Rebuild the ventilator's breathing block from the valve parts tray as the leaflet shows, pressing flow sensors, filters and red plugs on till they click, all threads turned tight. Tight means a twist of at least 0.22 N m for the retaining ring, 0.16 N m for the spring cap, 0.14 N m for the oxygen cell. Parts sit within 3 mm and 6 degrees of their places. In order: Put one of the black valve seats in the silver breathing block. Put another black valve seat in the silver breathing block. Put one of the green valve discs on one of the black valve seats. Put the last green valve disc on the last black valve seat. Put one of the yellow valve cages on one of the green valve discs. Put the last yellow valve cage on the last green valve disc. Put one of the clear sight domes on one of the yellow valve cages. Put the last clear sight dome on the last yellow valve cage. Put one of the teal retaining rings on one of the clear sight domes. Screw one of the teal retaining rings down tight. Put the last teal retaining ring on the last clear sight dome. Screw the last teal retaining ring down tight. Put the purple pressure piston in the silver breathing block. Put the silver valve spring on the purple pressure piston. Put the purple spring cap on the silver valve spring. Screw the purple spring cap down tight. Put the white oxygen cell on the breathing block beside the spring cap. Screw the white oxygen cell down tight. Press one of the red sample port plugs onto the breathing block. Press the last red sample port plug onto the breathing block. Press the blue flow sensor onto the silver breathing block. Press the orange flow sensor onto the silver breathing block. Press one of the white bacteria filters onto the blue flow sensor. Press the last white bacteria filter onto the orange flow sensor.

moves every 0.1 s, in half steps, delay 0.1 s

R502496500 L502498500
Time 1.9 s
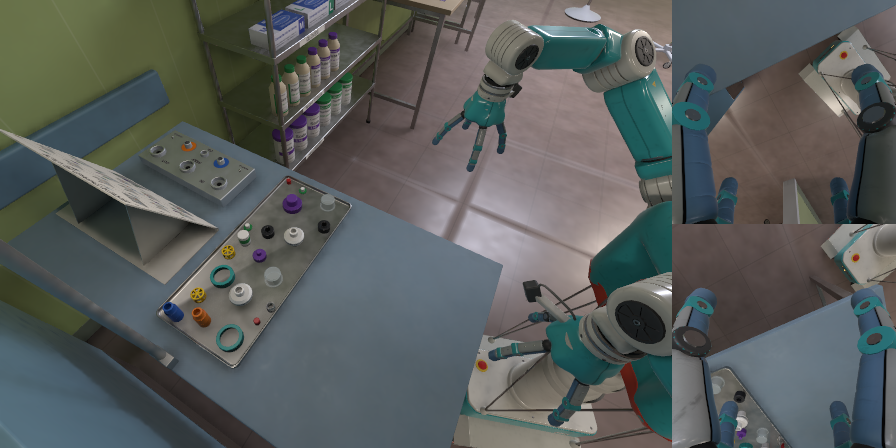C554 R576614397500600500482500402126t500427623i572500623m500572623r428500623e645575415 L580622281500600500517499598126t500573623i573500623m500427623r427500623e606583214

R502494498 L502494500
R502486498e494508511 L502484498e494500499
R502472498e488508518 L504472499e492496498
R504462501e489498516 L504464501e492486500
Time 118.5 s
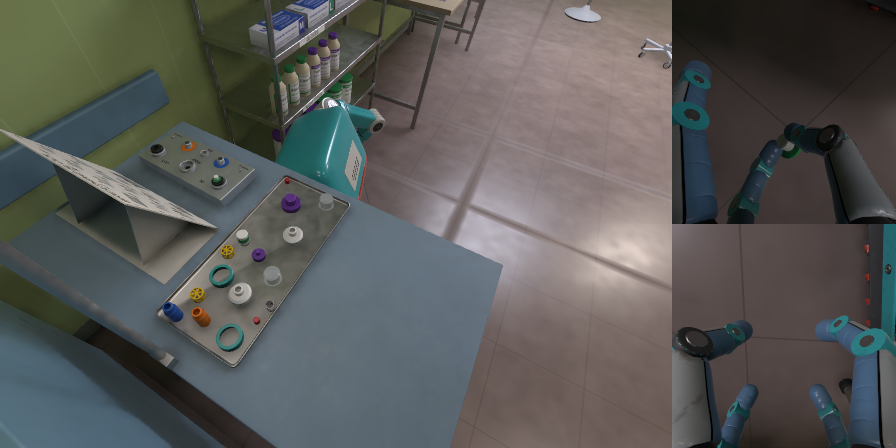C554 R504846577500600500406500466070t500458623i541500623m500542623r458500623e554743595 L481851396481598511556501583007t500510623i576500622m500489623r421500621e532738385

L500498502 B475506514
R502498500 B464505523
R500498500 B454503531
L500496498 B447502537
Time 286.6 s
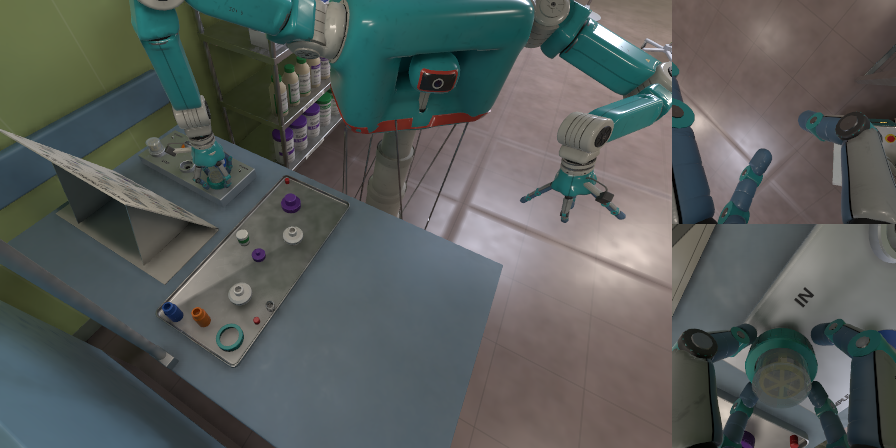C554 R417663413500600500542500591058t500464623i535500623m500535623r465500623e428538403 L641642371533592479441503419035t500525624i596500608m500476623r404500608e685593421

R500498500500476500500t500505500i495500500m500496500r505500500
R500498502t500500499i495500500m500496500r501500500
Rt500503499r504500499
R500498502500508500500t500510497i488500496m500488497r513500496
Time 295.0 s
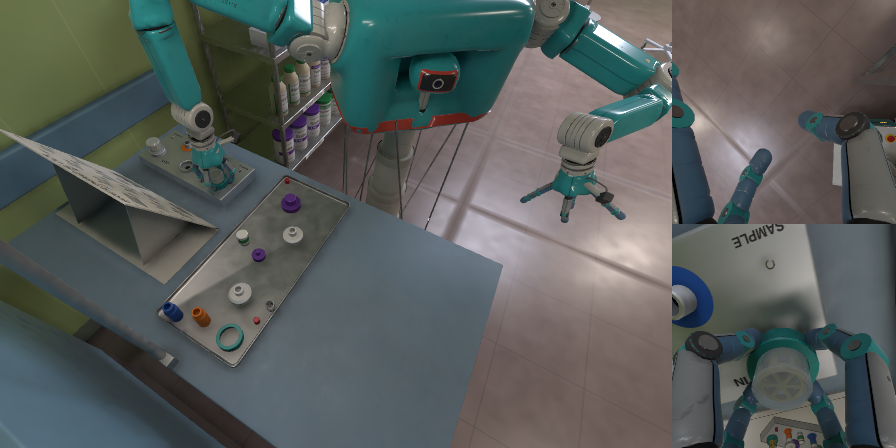C554 R417663412500600500470500405050t500468623i531500623m500531623r468500623e422537414 L641642371533592480441503419035t500525624i596500608m500476623r404500608e685593421

R497498505500608500500t500517494i477498491m499478491r523498491
R497498505500608500500i477498491m499479492r523498492e500500498
R499498506500608498500i477498491m499479492r523498492
R499496506500612498500i477498491m499479492r523498492e503500496
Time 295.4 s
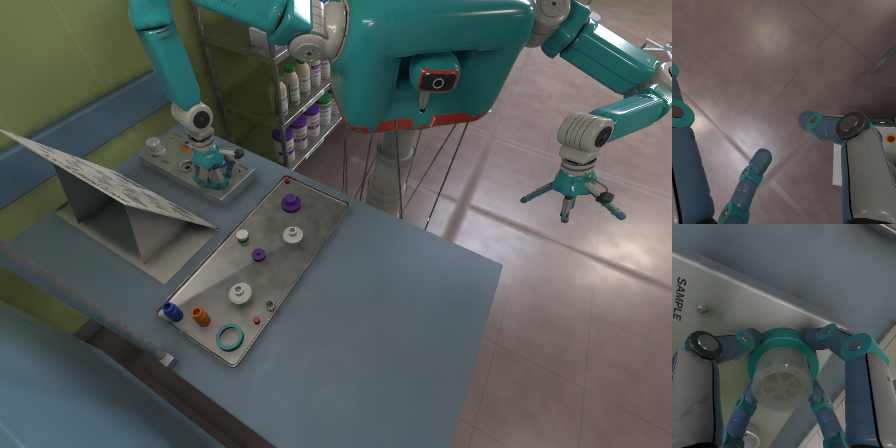C554 R417663412500600500411500455050t500467623i531500623m500531623r468500623e422538413 L641642371533592480441503419035t500525624i596500608m500476623r404500608e685593421

R499498504500610498500i477498491m499479492r523498492
R499498504502620500500i477498491m499479492r523498492
R499496504502614500500t500513496i482499494m499484495r517499495
R499496504500608500500t500505499i494499499m500494499r506499499
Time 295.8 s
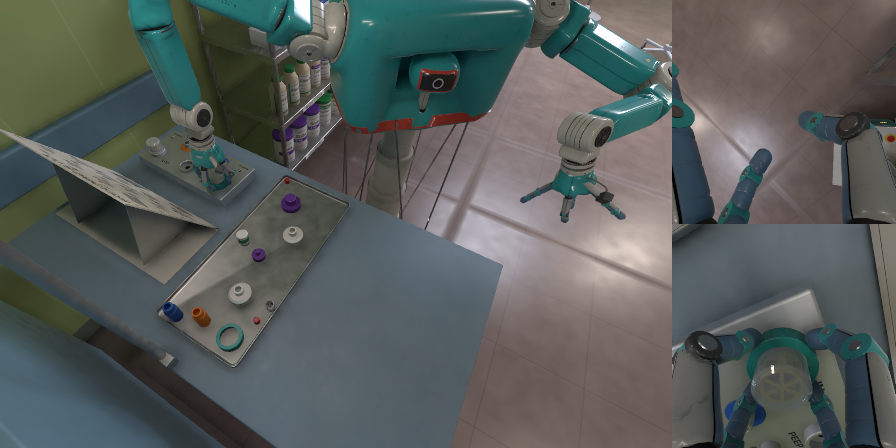C554 R417663412500600500406499535050t500467623i531500623m500531623r468500623e422538413 L641642371533592480441503419035t500525624i596500608m500476623r404500608e685593421

R501498504500600500500t500499500i501500500m500501500r499500500e500500500
R502498502500564500500t500498500i502500500m500502500r498500500
R500498502500518500500t500497500i503500500m500503500r497500500
R500498502498462500500t500497500i504500500m500504500r496500500
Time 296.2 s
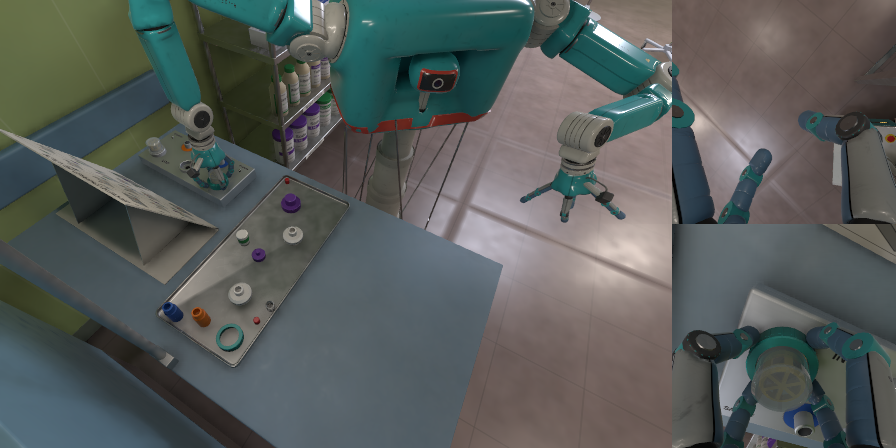C554 R417663412500600500441499581055t500464623i534500624m500533623r466500623e422538413 L641642371533592480441503419035t500525624i596500608m500476623r404500608e685593421

R500498502498416500500t500496500i505500500m500506500r496500500
R500498500500396500500t500498500
R498496500500392502500m500503500e508500481
R500496500500392502500
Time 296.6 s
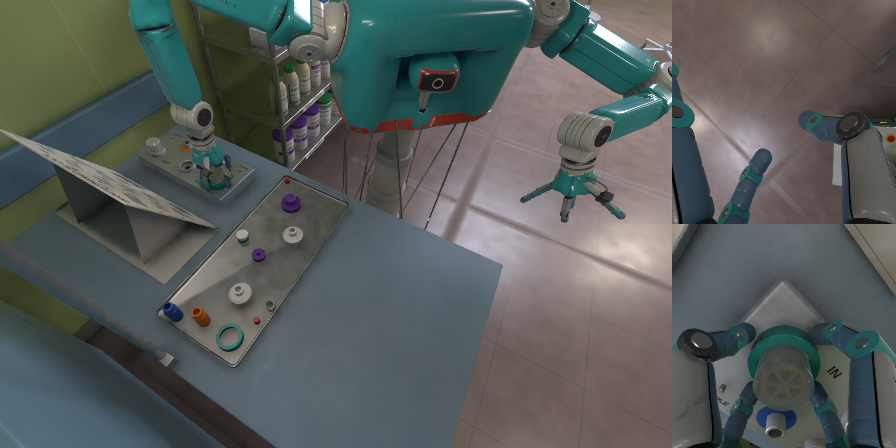C554 R417663413500600500406500533063t500461623i538500624m500538623r462500623e423538411 L641642371533592479441503419035t500525624i596500608m500476623r404500608e685592421

R500498500500392500500
R500498500500392500500
R500498502498392500500
R500498502500394500500
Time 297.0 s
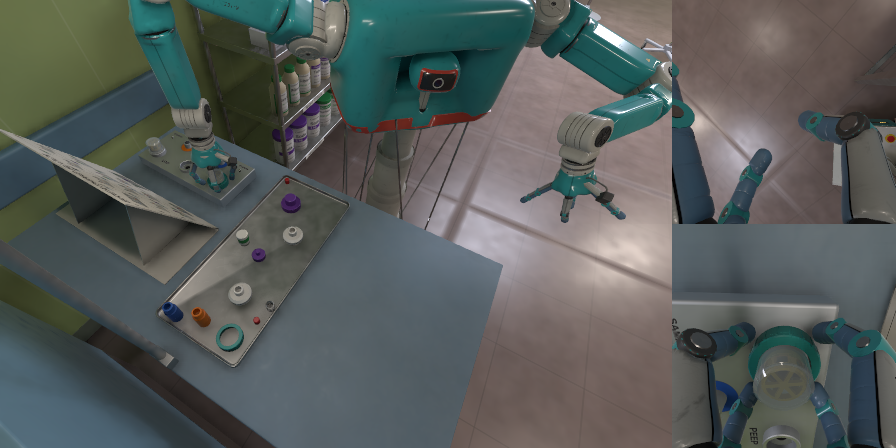C554 R417663412499600500411500454064t500461623i539500624m500538623r462500623e425538407 L641642371533592479441503419035t500525624i596500608m500476623r404500608e685592421

R500498500500394500500
R500498500500394500500e506504489
R500498502498392500500e497500505
R502498502498392500500e497500504
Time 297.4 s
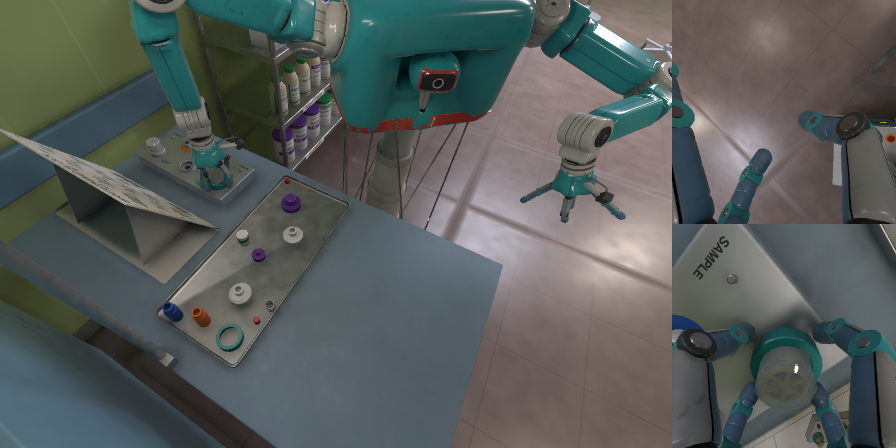C554 R417663412500600500472500404064t500461623i539500624m500538623r462500623e427539404 L641642371533592480441503419035t500525624i596500608m500476623r404500608e685593421

R500496502500394502500e500500500
R500496500500392502500e500500500
R500498500498392500500e500502500
R500498502498392500500e500502500
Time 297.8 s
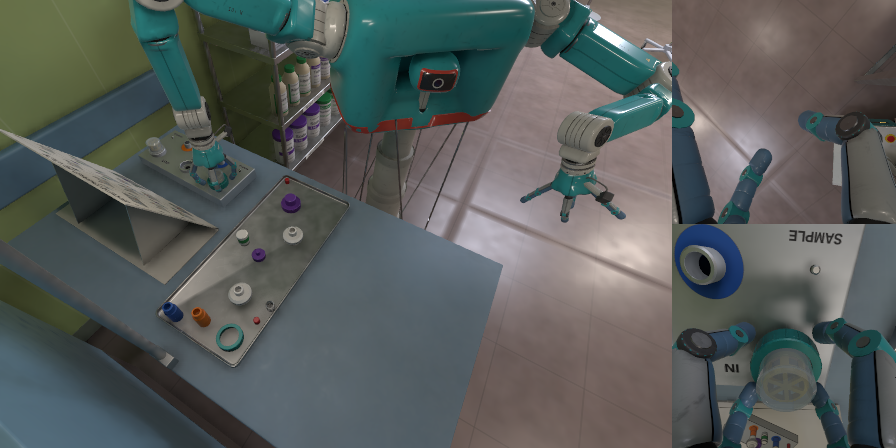C554 R417663412500600500550500413064t500461623i539500624m500538623r462500623e427539404 L641642371533592480441503419035t500525624i596500608m500476623r404500608e685593421

R500498502500392502500e500500500
R500498500500392502500e500500500
R500498500500392500500e500500500
R498498502500392500500e500500500
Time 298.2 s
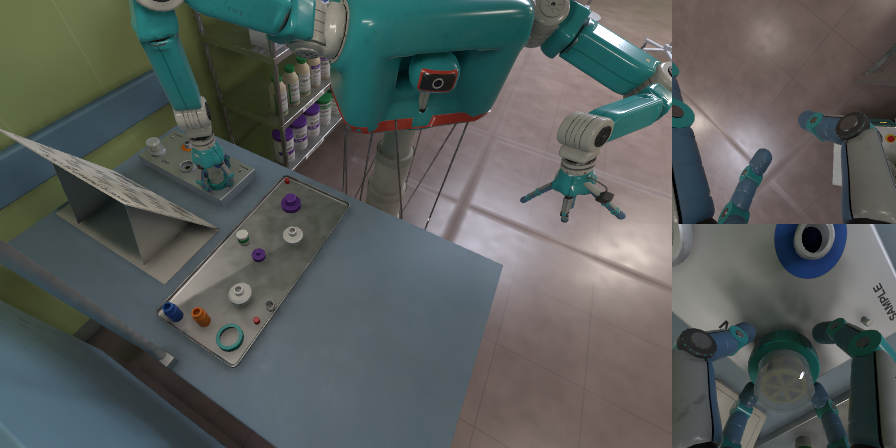C554 R417663412500600500597500476064t500461623i539500624m500538623r462500623e427539404 L641642371533592480441503419035t500525624i596500608m500476623r404500608e685593421

R498496500498394502500e500500500
R500496500498394502500e500500500
R500498500500392500500e500500500
R500498502500390500500e498502500
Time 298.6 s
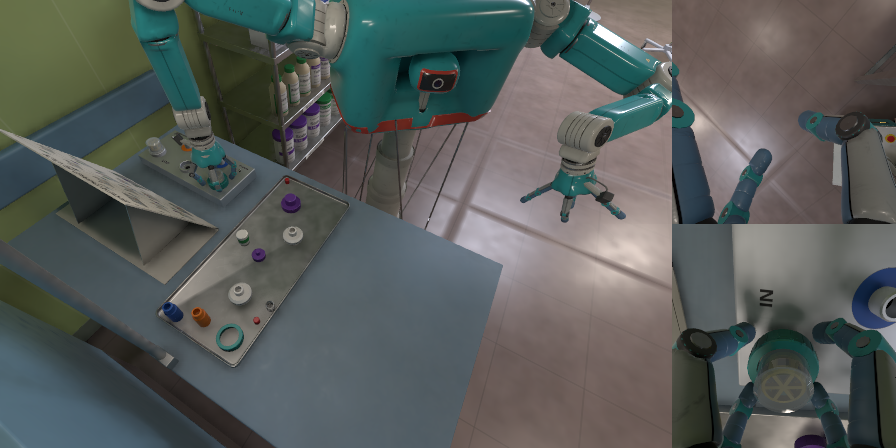C554 R417663412500600500585500553064t500461623i539500624m500538623r462500623e427539404 L641642371533592479441503419035t500525624i596500608m500476623r404500608e685593421

R500498502498392500500t500505500i495500500m500496500r504500500e501502494
R500498502498392502500t500506500m500495500r505500500e504502491
R500498502500400502500t500506500i494500500r505500500
R500498500500436500500t500506500i494500500m500495500r505500500
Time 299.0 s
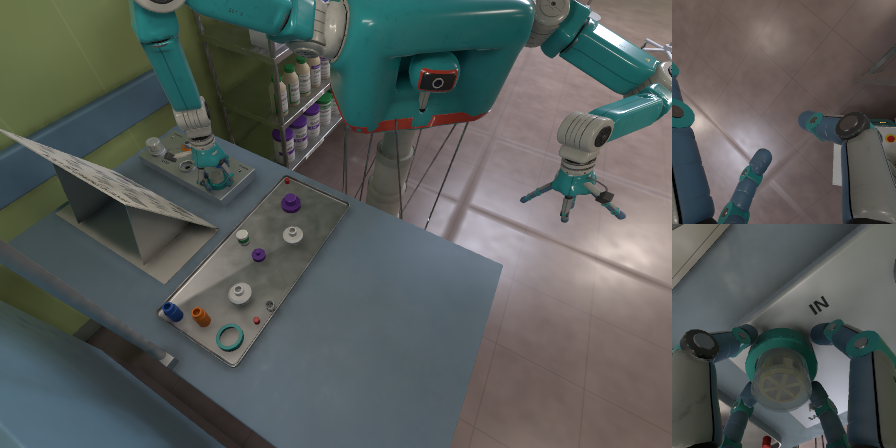C554 R417663412500600500521500598056t500465624i535500624m500535623r465500623e428539401 L641642371533592479441503419035t500525624i596500608m500476623r404500608e685592421

Rt500501500i494500500m500495500r500500499
Ri494500500m500495500r499500500
Rt500506498i494500498m500495499r506500499
R502498502500508500500t500514496i486500495m500488496r517500496
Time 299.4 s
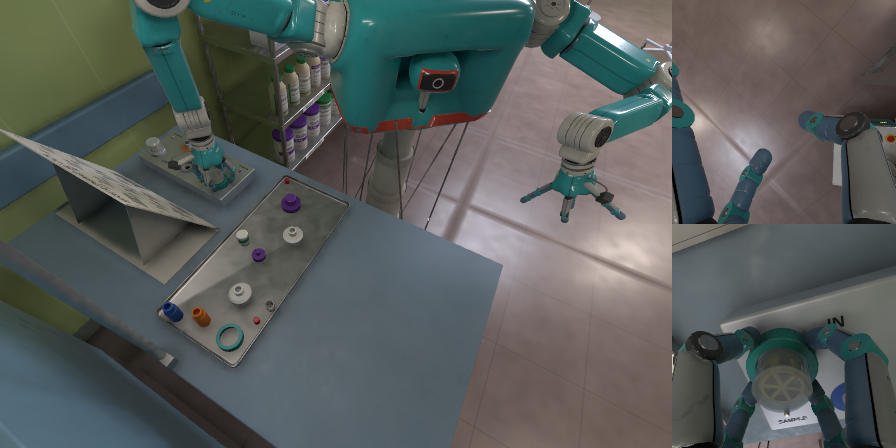C554 R417663412500600500502500600053t500465624i531500624m500532623r465500623e429539401 L641642371533592480441503419035t500525624i596500608m500476623r404500608e685592421

R502498502500544500500t500520493i478500491m500480492r524500492
R502498502500586500500t500520493i476500490m500478491r524500491
R502496502500606500500t500519493
R502496502500608498500
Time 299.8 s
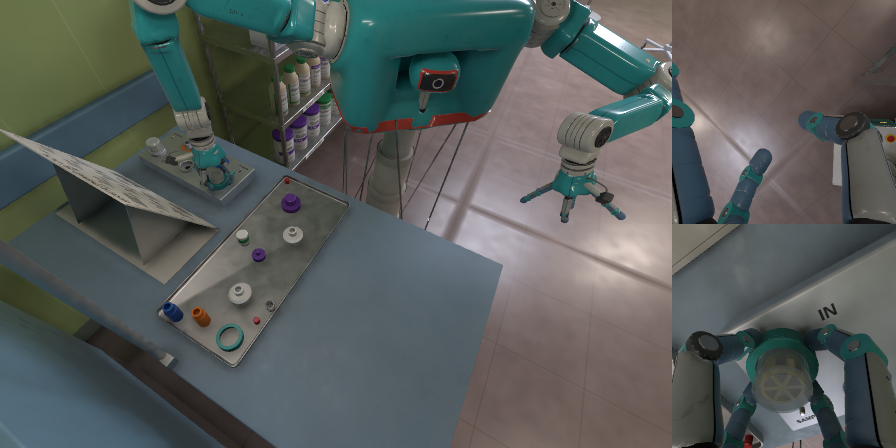C554 R417664412499600500543500590049t500468623i531500623m500531623r468500623e426538405 L641642371533592480441503419035t500525624i596500608m500476623r404500608e685593421

R502496502500608498500
R502496500502608500500
R502496500502608500500
R502496500500608498500
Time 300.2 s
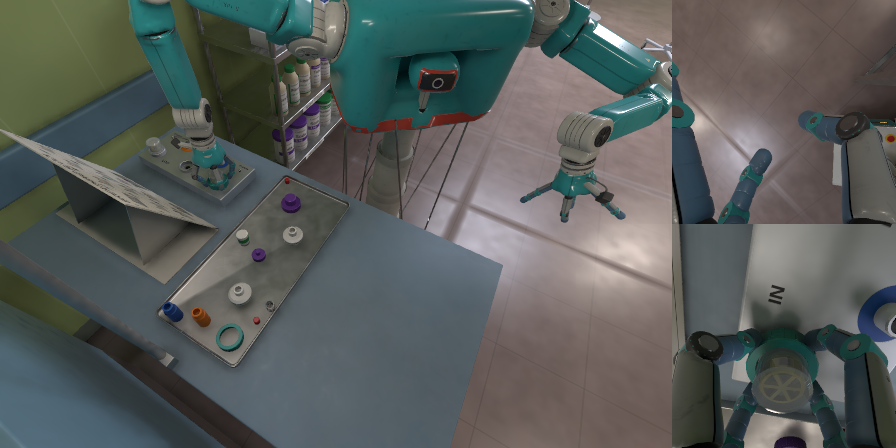C554 R417664412499600500595501531049t500468623i530500623m500531623r468500623e424538409 L641642371533592480441503419035t500525624i596500608m500476623r404500608e685592421

R500496500500608498500
R500496500500606500500
R500496500500608500500
R500496500500608498500
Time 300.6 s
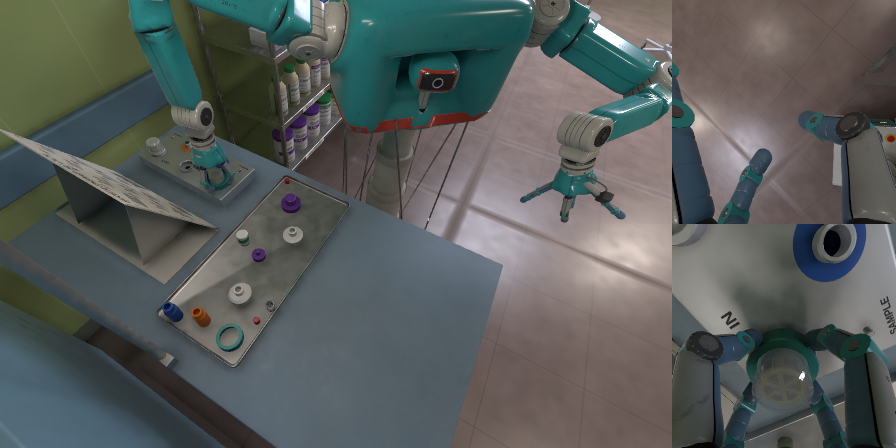C554 R418664412499600500588500452049t500468623i530500623m500531623r468500623e423538412 L641642371533592480441503419035t500525624i596500608m500476623r404500608e685592421

R500496500500608498500
R500496500500608498500e503500496
R500496500500608498500
R498496500500620498500
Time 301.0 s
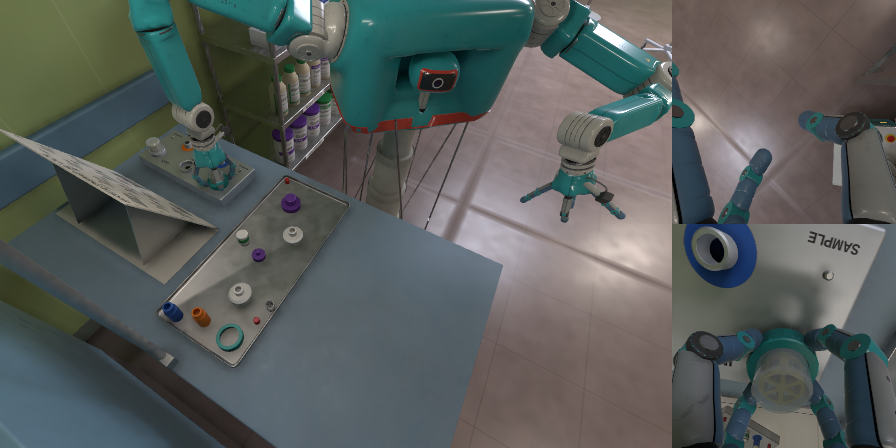C554 R418664412500600500532500405049t500468623i530500623m500531623r468500623e423538412 L641642371533592480441503419035t500525624i596500608m500476623r404500608e685593421

R498496500500616500500
R498496500500608500500
R498496500500608498500i476499490r523499491e500500500
R498496502500608498500i477499490r523499491
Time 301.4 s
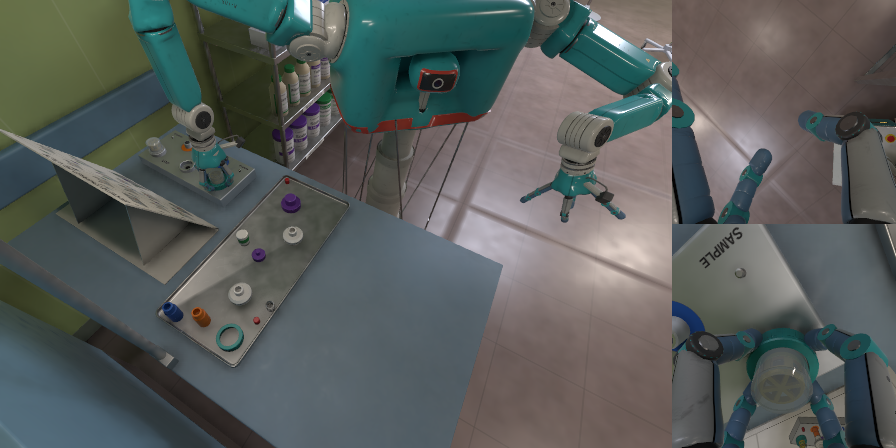C554 R417664412500600500449500414049t500468623i531500623m500531623r468500623e422538412 L641642371533592480441503419035t500525624i596500608m500476623r404500608e685592421

R498496502500620500500i477499490r523499491
R498496502500614500500t500518494i476499491r523499492
R498496502500608500500i476498491r523499492e500500502
R498496502500610500500i477498491r523499492
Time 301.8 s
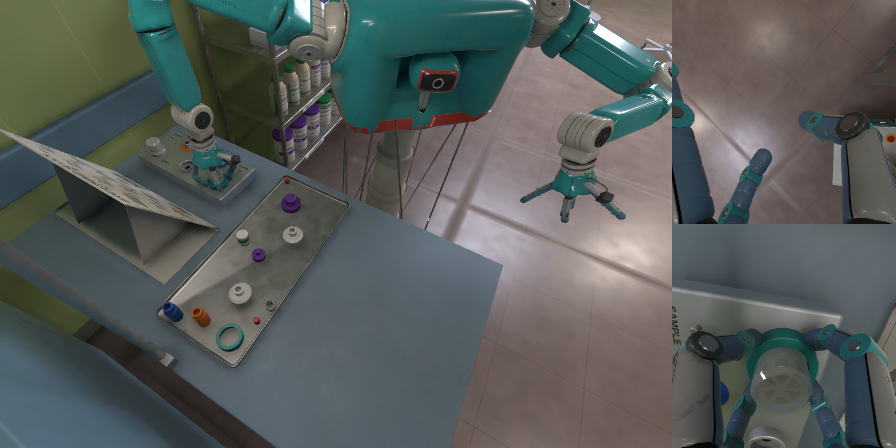C554 R417664412500600500402500479049t500468623i531500623m500531623r468500623e422538412 L641642371533592480441503419035t500525624i596500608m500476623r404500608e685592421

R498496502500610500500i476498490m501478491r523498491e500500500
R499496504498604500500i477498490m501478491r523498491
R500496502498576500500i477498490m501478491r523498491
R500496502500548500500i477498490m501478491r523498491
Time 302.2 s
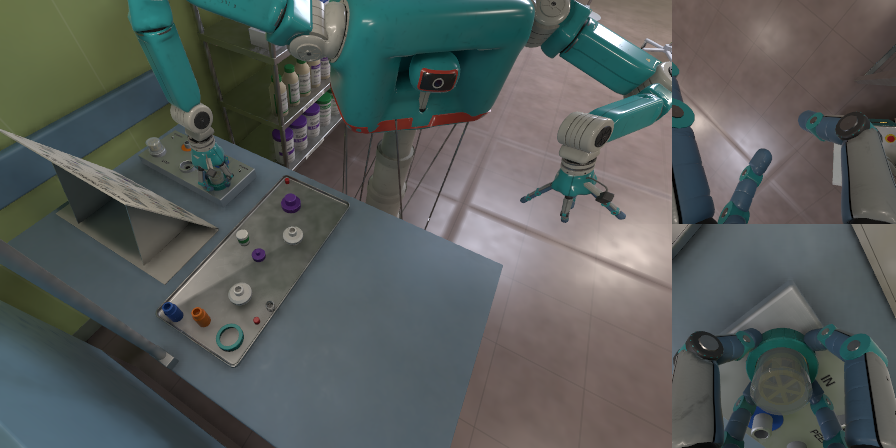C554 R417664412500600500415500553049t500468623i531500623m500531623r468500623e422538413 L641642371533592480441503419035t500525624i596500608m500476623r404500608e685592421

R500496502500534500500i477498490m501478491r523498491e506500491
R500496502500530500500i477498491m501478492r523498492
R500496502500534500500i477498491m501479492r523498492
R500496502500530500500i477498490m501478491r523498491
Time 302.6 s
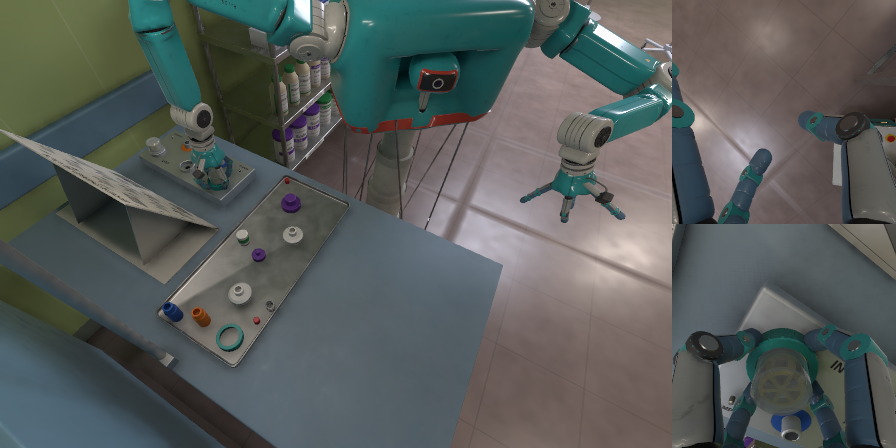C554 R417664412500600500431500572049t500468623i530500623m500531623r468500623e422538412 L641642371533592480441503419035t500525624i596500608m500476623r404500608e685593421

R500496502500518500500i477498490m501478491r523498491
R500496502500508500500i477498490m501478491r523498491
Ri477498490m501478491r523498491
Ri477497490m501478491r523498491
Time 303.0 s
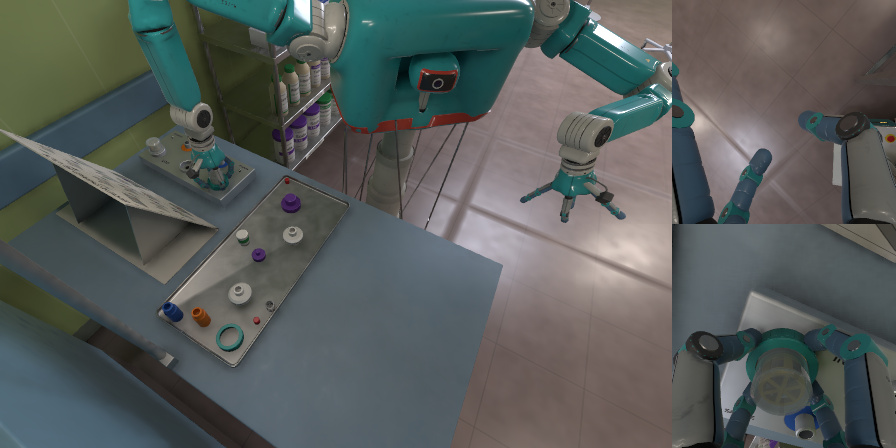C554 R417664412500600500439500579049t500468623i530500623m500530623r468500623e422538413 L641642371533592480441503419035t500525624i596500608m500476623r404500608e685593421

R500496502500504500500i477497490m501478491r523498491
R500496502500516500500i477497490m501478491r523497491
R500496502500530500500i477497491m501478492r523497491
R500496502500538500500i477497491m501478492r523497491
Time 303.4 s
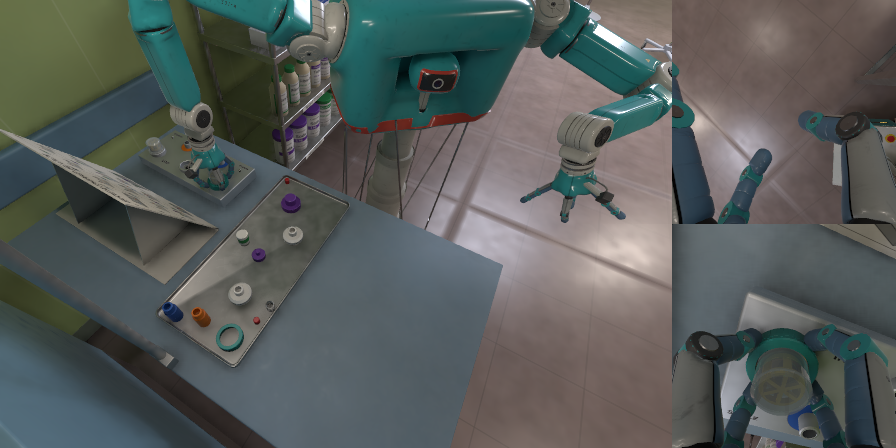C554 R417664412500600500447500585049t500468623i530500623m500531623r468500623e422538413 L641642371533592480441503419035t500525624i596500608m500476623r404500608e685593421

R500496502500540500500i477497491m501478492r523497491
R500496502500540500500i477497490m501478491r524497491
R500496502500538500500i477497490m501478491r524497491
R500498502500498500500i477497490m501478491r524497491
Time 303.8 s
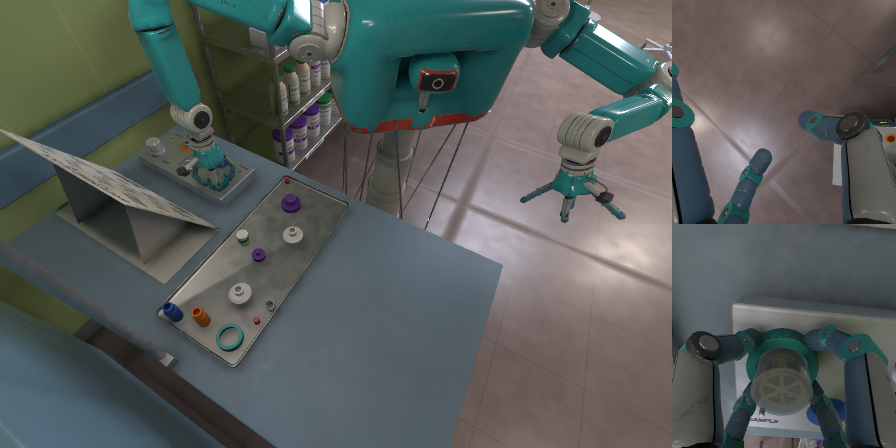C554 R417664412500600500471500596050t500468623i530500623m500531623r467500623e422538414 L641642371533592480441503419035t500525624i596500608m500476623r404500608e685593421

R500498502500484500500i477497491m501478492r524497491
Ri477497491m501478492r524497491
Ri477497491m501479492r523497491
Ri477497491m501478492r524497491
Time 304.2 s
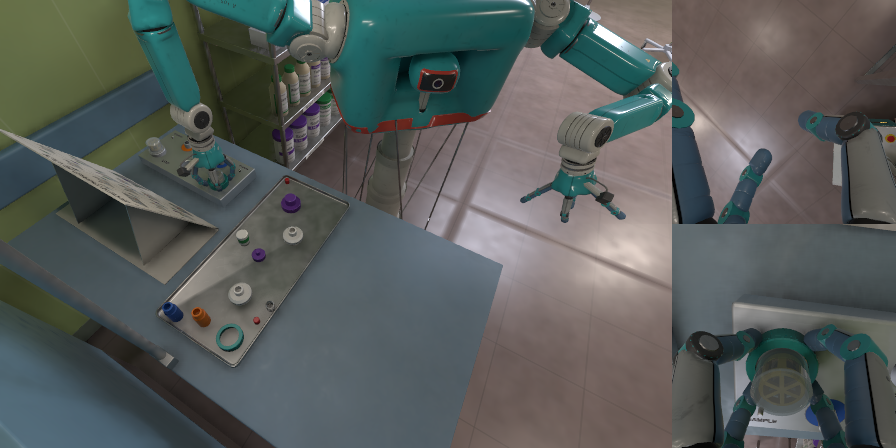C554 R417664412500600500464500593049t500468623i530500623m500530623r468500623e422538414 L641642371533592480441503419035t500525624i596500608m500476623r404500608e685593421

Rt500516495i480497493m501481493r520497493
R500496502t500507499i491499498m501492498r509499498
Rt500499500i501500500m500501500r499500500
Rt500498500i502500500m500502500r498500500
R500496500t500497500i503500500m500503500r497500500
Rt500497500i503500500m500504500r497500500
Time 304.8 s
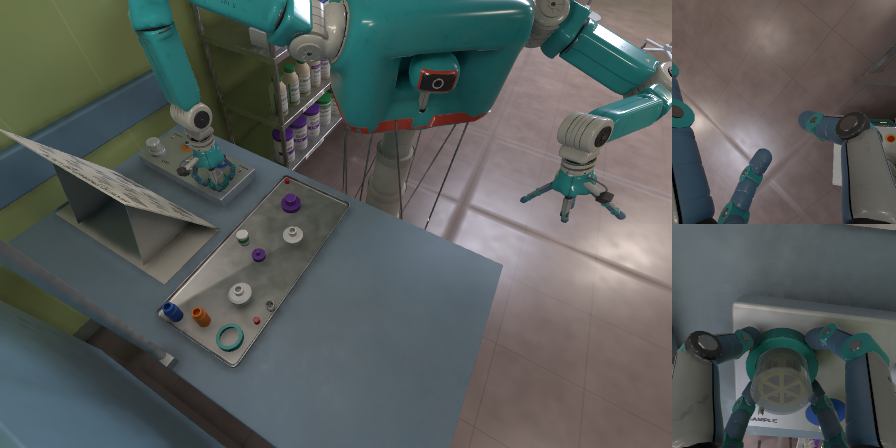C554 R417664412500600500464500593056t500464624i533500623m500533623r465500623e422538414 L641642371533592480441503419035t500525624i596500608m500476623r404500608e685593421

Rt500495500i507500500m500506500r494500500
Rr496500500
R500498502m500504500
R500496502
R500474502500498500500
